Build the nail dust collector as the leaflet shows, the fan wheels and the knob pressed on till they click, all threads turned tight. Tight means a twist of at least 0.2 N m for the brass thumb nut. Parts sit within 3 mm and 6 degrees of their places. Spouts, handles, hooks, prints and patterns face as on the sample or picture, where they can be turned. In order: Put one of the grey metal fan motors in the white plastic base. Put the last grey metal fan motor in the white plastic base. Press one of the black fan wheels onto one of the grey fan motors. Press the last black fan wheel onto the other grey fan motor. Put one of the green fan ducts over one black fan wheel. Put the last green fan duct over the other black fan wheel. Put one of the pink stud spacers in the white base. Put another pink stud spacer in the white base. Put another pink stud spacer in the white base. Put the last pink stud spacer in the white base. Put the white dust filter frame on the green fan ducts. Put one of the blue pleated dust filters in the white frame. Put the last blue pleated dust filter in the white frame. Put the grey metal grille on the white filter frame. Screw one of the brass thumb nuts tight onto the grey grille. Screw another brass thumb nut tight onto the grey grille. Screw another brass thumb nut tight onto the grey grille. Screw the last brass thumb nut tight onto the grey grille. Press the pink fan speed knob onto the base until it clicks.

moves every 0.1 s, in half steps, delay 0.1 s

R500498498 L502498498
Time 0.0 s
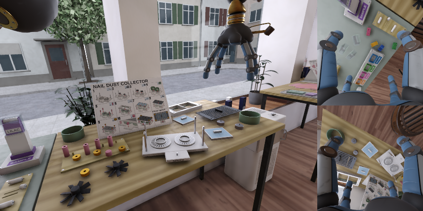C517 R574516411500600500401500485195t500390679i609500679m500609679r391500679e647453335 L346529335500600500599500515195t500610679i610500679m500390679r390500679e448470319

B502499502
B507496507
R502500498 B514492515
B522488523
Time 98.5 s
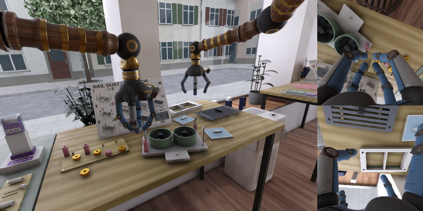C517 R562557513500600500403500522111t500435679i646500658m500566679r354500658e622465429 L475557383502600502499502400029t500525678i524500679m500476679r476500679e395468319

L395516504e470482452
L395520504499500502500
L399522506
L399520506499498502500
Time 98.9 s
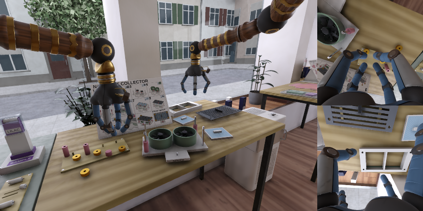C517 R561557512500600500403500522111t500435679i646500658m500566679r354500658e622465429 L456560385502600501499501400032t500526678i526500679m500474679r474500679e387464308

L397520505e485490468
L400520504e487486476
L411518503501500503500e492494480
L427514504e495500487
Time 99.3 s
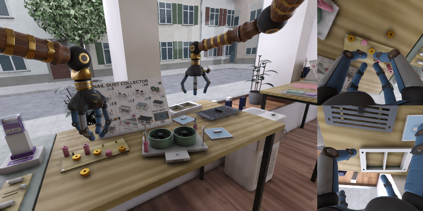C517 R562557512500600500403500522111t500435679i646500658m500566679r354500658e622465429 L431565387501600500500500400032t500526678i526500679m500474679r474500679e384462300

L450510502
L471504499
L489500499
L499500497
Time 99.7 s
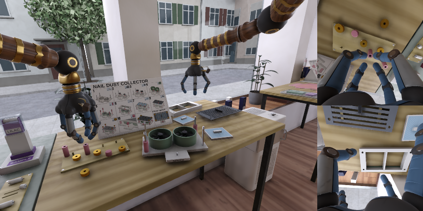C517 R561557512500600500403500522111t500435679i646500658m500566679r354500658e622465429 L421567387500600500500500400032t500526678i526500679m500474679r474500679e382462296

hold
hold
L501510498
L501524498
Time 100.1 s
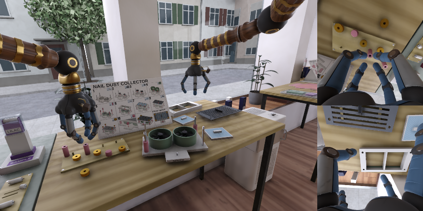C517 R561557512500600500403500522111t500435679i646500658m500566679r354500658e622465429 L421567387500600500500500400032t500526678i526500679m500474679r474500679e382462296

L501536498
L499538497t500498500i497500500m500503500r503500500
L499530497t500496500i495500500m500505500r505500500
L499520497500500500500m500505500r505500500
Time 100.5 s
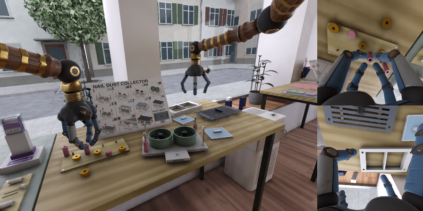C517 R561557512500600500403500522111t500435679i646500658m500566679r354500658e622465429 L421575387500600500500500400030t500525678i525500679m500475679r475500679e384466297

Lt500496501i495500500m500506500r506500500
Lt500496501i495500500m500506500r506500500
Lt500495500i495500500m500506500r506500500
Lt500494500i494500500m500506500r506500500
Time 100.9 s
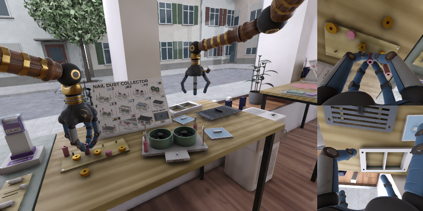C517 R561557512500600500403500522111t500435679i646500658m500566679r354500658e622465429 L421577387500600500500500400018t500520679i519500679m500482679r482500679e385468297

Lt500496499i499500499m500501499r501500499
Lt500496497i493500496m500507496r507500496
Lt500493495i488500492m500513492r513500492
L501500498t500490494i484500491m500517490r517500490
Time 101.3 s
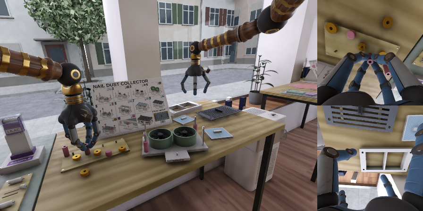C517 R561557512500600500403500522111t500435679i646500658m500566679r354500658e622465429 L421577387500600500500500400014t500517679i517500679m500483679r483500679e385468297

Lm500516491r516499491
hold
L500492496m500515492e500492509
L500482496
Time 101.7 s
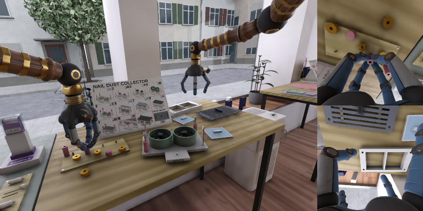C517 R561557512500600500403500522111t500435679i646500658m500566679r354500658e622465429 L421577387500600500500500400013t500517678i517500678m500484679r484501679e385468297

L501466498
L503448499
L518436504
L545432513500496500500e502472532
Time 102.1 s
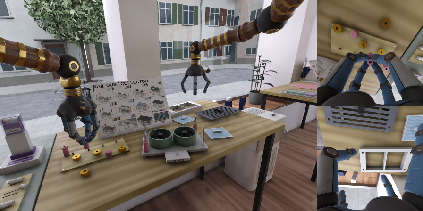C517 R561557512500600500403500522111t500435679i646500658m500566679r354500658e622465429 L422570387500600500500500400013t500517678i517500678m500484679r484501679e383464296

L572444522498494499500e512480553
L586458529498492499500e522494564
L594470531500492500500e528502570
L596474532500492500500
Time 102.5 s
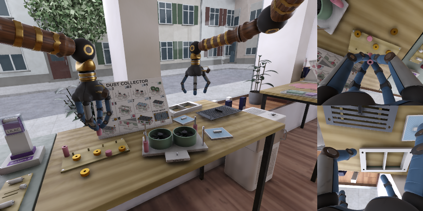C517 R562557512500600500403500522111t500435679i646500658m500566679r354500658e622465429 L435558392500600500504500400013t500517678i517500678m500484679r484501679e385459305

L595474529500492500500
L595472529500492500500e540508571
L595472529500492500500e543498575
L594472531501492498500e547500572
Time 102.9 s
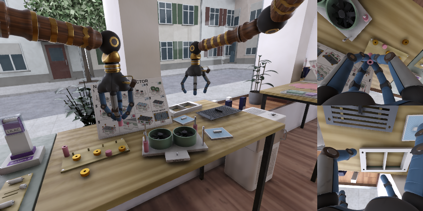C517 R562557512500600500403500522111t500435679i646500658m500566679r354500658e622465429 L459552400499600500511500401013t500517678i517500678m500484679r484501679e392460320

L589476528501494498500e548504566
L577478525500494500500i486501492m501515491r516498491e545504558
L558482518e536502545
L538486510503498499500e524502528
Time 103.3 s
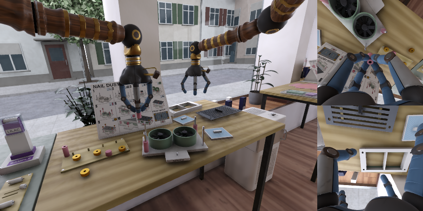C517 R562557513500600500403500522111t500435679i646500658m500566679r354500658e622465429 L476547406499600499516499401013t500517678i517500678m500484679r484500679e402460335

L519492503e513502513
hold
L499500497
hold
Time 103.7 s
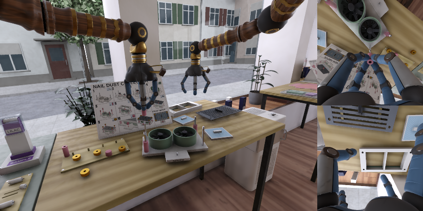C517 R561557512500600500403500522111t500435679i646500658m500566679r354500658e622465429 L481546408500600500517500401013t500517679i517500678m500485679r484500679e405460338

hold
L501514498
L499530497497500501500
L499532497
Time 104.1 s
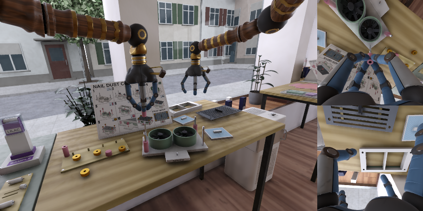C517 R562557512500600500403500522111t500435679i646500658m500566679r354500658e622465429 L481548408500600500516500401013t500517679i517500678m500484679r484500679e405461338

L499524497
L499518497
L499514497
hold
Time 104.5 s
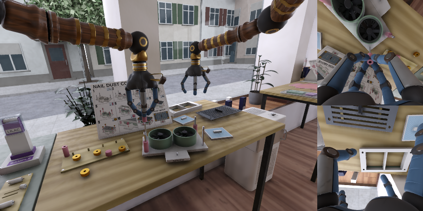C517 R562557513500600500403500522111t500435679i646500658m500566679r354500658e622465429 L481553408499600499516499401013t500517679i517500678m500485679r484500679e407464338

hold
hold
L499514497e504502504
L499532497
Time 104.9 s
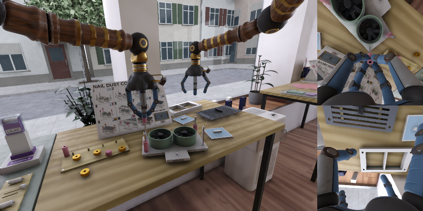C517 R562557512500600500403500522111t500435679i646500658m500566679r354500658e622465429 L481554408499600499516499401013t500517679i517500678m500485679r484500679e407465338

L499552497
L499566497
L500566496502500501500e517532502
L500554496t500493496i489500495m500511494r512499494
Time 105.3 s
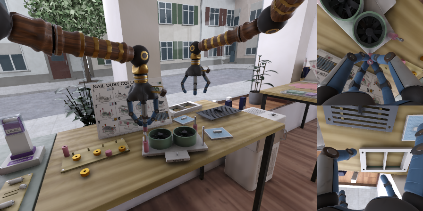C517 R562557512500600500403500522111t500435679i646500658m500566679r354500658e622465429 L481565408499600499516499401013t500517679i517500678m500485679r484500679e409470338

L499536497t500498499i496500498m500504498r504500498
L502520496t500501500i501500500m500499500r499500500
L499508497t500501500m500499500r499500500
Lt500502500i502500500m500498500r498500500
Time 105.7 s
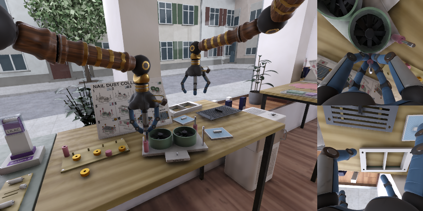C517 R562557513500600500403500522111t500435679i646500658m500566679r354500658e622465429 L481574408499600499517499401015t500518679i518500679m500483679r483501679e411474338

Lt500502500i502500500m500498500r498500500
Lt500505500i505500500m500494500r494500500
Lt500503500i504500500m500495500
Lt500502500r496500500
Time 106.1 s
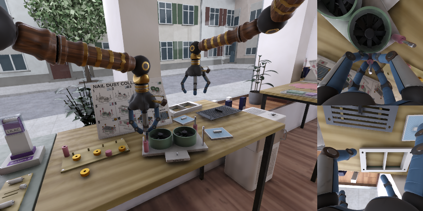C517 R562557513500600500403500522111t500435679i646500658m500566679r354500658e622465429 L481575408499600499517499401023t500522679i521500679m500479679r479501679e411475337

hold
Rt500494502i496500504m500506502r504500504
Rt500481503i485500511m500519503r515500511
Rt500467502i473500518m500533502r527500518
Rt500464499i469500517m500535499r531500517
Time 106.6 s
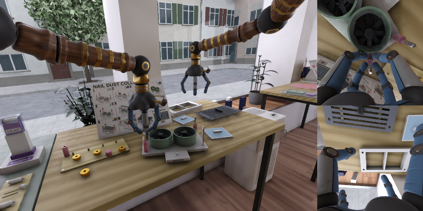C517 R562557512500600500403500522126t500427681i641500662m500573681r359500662e622465429 L481575408499600499517499401026t500523679i523500679m500477679r476501679e411475337

Rt500478498m500526497r522500511
Rt500487497i488500505
Rt500494498
hold
